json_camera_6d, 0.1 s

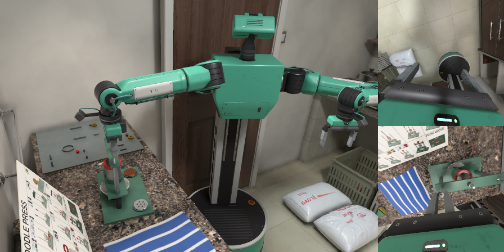R -251 88 980, -3 88 48, -36 -46 81, 15. L 620 73 1227, -3 88 48, -100 0 -8, 110. Base. Camera 814, 3 -88 -47
{"right": {"position": [-0.251, 0.088, 0.980], "rotation": [-0.934, 0.144, -0.328, -0.356, -0.459, 0.814], "gripper": 0.015}, "left": {"position": [0.620, 0.073, 1.227], "rotation": [0.068, 0.478, -0.876, -0.997, 0.002, -0.076], "gripper": 0.110}, "base": [0.000, 0.000, 0.000]}

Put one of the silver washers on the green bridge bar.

{"right": {"position": [-0.252, 0.090, 0.983], "rotation": [-0.934, 0.144, -0.328, -0.356, -0.460, 0.814], "gripper": 0.013}, "left": {"position": [0.619, 0.073, 1.227], "rotation": [0.068, 0.477, -0.876, -0.997, 0.003, -0.076], "gripper": 0.110}, "base": [0.000, 0.000, 0.000]}
